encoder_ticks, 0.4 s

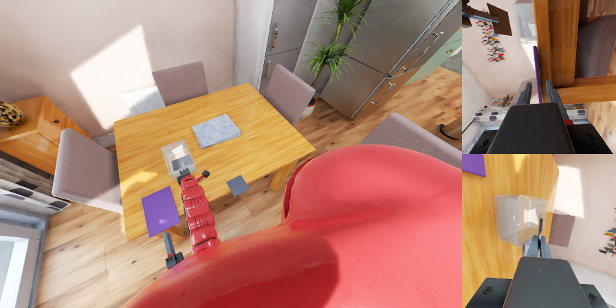R joints -14 -3 -35 28 -57 -8 -103, 601 6 164, 91 0 -42, 42 0 91, 4. L joints -46 -12 -1 17 -130 -24 65, 370 201 2, 100 2 0, 0 0 -100, 30. Torso joints 738. Camera 145 -31 834, 50 -26 -82, -45 -89 0
1885,2018,1648,2364,1400,1953,872,4,1521,1914,2034,2237,564,1780,2792,30,738

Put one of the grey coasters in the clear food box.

2026,2094,1735,2300,1390,1860,1069,0,1520,1914,2034,2237,564,1780,2792,30,739
